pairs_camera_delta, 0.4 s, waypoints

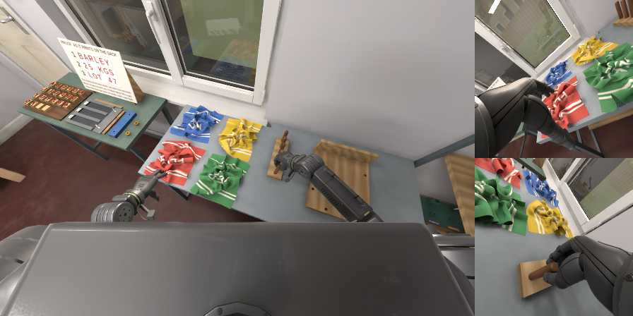R 192 38 728, 1 47 88, -44 -79 42, 12, tips 13 25 104, 20 50 106, 6 49 105, -8 34 54, -18 33 49. L -297 110 614, 3 28 96, -13 95 -27, 81, tips 13 11 103, 20 -89 104, 5 -90 105, -8 -33 56, -18 -33 50. Base. Head 0 62. Camera 761, 0 -47 -88

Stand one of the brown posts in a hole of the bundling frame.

R: position x=+8 y=-14 z=-28 rotation rx=-0.1 ry=+0.2 rz=+0.5 grip=-12 thumb thumb_x=+1 thumb_y=+10 thumb_z=-3 index index_x=-1 index_y=-6 index_z=-2 middle middle_x=-1 middle_y=-4 middle_z=-2 ring ring_x=+0 ring_y=+0 ring_z=-3 little little_x=+1 little_y=+0 little_z=-2 | L: thumb thumb_x=+0 thumb_y=+0 thumb_z=+0 index index_x=+0 index_y=+0 index_z=+0 middle middle_x=+0 middle_y=+0 middle_z=+0 ring ring_x=+0 ring_y=+0 ring_z=+0 little little_x=+0 little_y=+0 little_z=+0 | base forward=+0 left=+0 turn_left=+0.0
